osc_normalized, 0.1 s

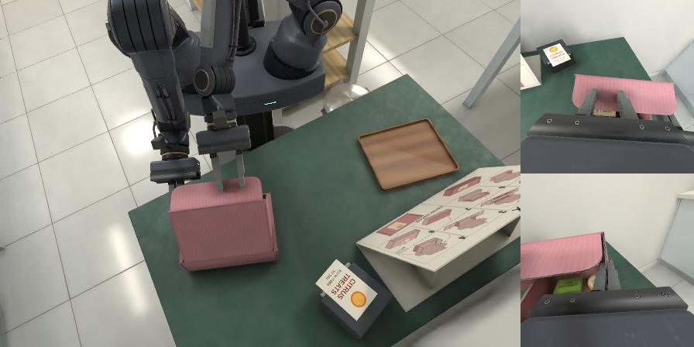R 496 -201 150, 95 -5 -31, -6 -100 -3, 2. L 478 -61 218, 77 0 -64, 0 -100 0, 38. Base. Camera 835 21 886, -48 -2 -87, 11 99 -8

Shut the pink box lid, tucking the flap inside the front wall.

[0.000, 0.000, 0.000, 0.000, 0.000, 0.000, 0.49, 0.000, 0.000, 0.000, 0.000, 0.000, 0.000, 0.31, 0.000, 0.000, 0.000]
